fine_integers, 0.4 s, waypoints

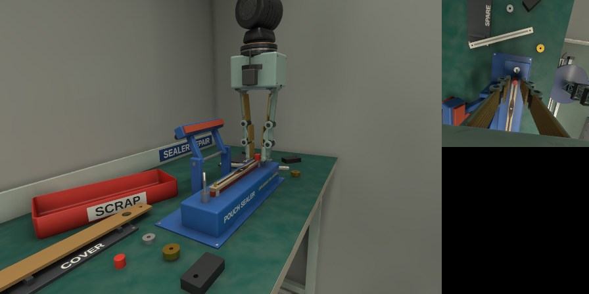R 649 -153 100, 0 0 -100, -100 0 0, 31. Camera 404 424 257, 52 -82 -23, -85 -53 -3
64939,-15299,9986,22227,-22196,-2,3084

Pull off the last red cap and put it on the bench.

64948,-15311,9972,22224,-22199,-3,140
